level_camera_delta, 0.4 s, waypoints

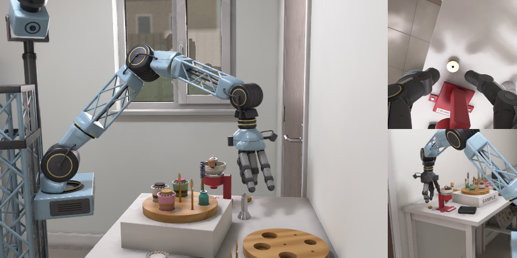R 175 345 1249, 3 100 2, 18 1 -98, 41, tips 0 -33 176, 30 123 158, 0 31 178, -30 125 157. Camera 417, 0 14 99, 100 1 0

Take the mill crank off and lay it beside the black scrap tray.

R490403493500553488499t500501500i500501499m500500500r500500500
